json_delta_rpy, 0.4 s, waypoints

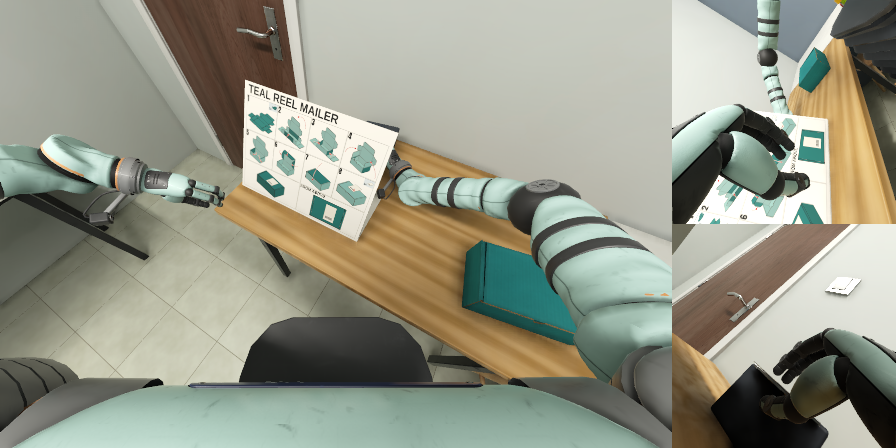R 689 -121 73, 75 35 -57, 52 24 82, 24, tips 13 21 104, 18 58 105, 4 58 105. L 403 266 189, 20 -38 -90, 7 93 -37, 27, tips 13 -19 105, 18 -59 105, 3 -59 105. Base. Head 0 53. Camera 125 1 581, 50 0 -87, 0 -100 0

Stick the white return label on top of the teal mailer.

{"right": {"position": {"x": 1.2, "y": -0.6, "z": 2.3}, "grip": 0.15, "thumb": {"thumb_x": 0.1, "thumb_y": 6.9, "thumb_z": 0.1}, "index": {"index_x": 0.0, "index_y": -6.5, "index_z": 0.1}, "middle": {"middle_x": 0.0, "middle_y": -8.2, "middle_z": 0.1}}, "left": {"position": {"x": 0.1, "y": 0.1, "z": -0.1}, "thumb": {"thumb_x": 0.1, "thumb_y": 0.6, "thumb_z": 0.0}, "index": {"index_x": 0.0, "index_y": 0.4, "index_z": 0.0}, "middle": {"middle_x": 0.0, "middle_y": -0.1, "middle_z": 0.0}}, "base": {"forward": -0.1, "left": -0.1, "turn_left": 0.0}}
